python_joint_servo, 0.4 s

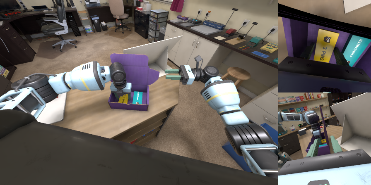R joints 72 18 -32 61 121 -80 -77, 583 -54 170, -13 99 -6, 99 13 -2, 40. L joints 89 40 -80 102 73 -90 68, 481 185 17, 1 0 -100, 12 -99 0, 65. Torso joints 453. Base. Head 12 51. Camera 160 16 503, 62 13 -78, 21 -98 0
right.servo_j([1.250, 0.308, -0.565, 1.069, 2.107, -1.402, -1.345])
right.gripper.move(0.040)
left.servo_j([1.559, 0.690, -1.389, 1.783, 1.273, -1.564, 1.189])
left.gripper.move(0.065)
torso.move(0.453)
base.move(0.000, 0.000, 0.000)
head.move(0.209, 0.888)

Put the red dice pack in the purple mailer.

left.servo_j([1.698, 0.730, -1.303, 1.863, 1.428, -1.717, 1.220])
